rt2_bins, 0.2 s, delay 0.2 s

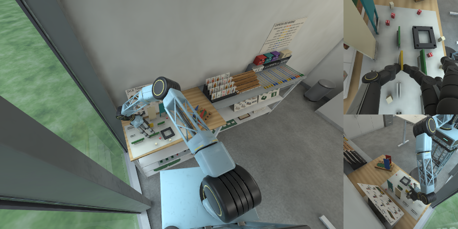R 672 348 83, 9 -56 -82, -96 -28 8, 1, tips 0 -12 176, 30 107 170, 0 12 178, -30 106 170. Camera 14 197 1087, 60 -6 -80, -10 -100 0

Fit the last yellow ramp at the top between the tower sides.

0 128 128 128 128 128 128 255 128 128 128 128 128 128 128 128 128 128 128 128
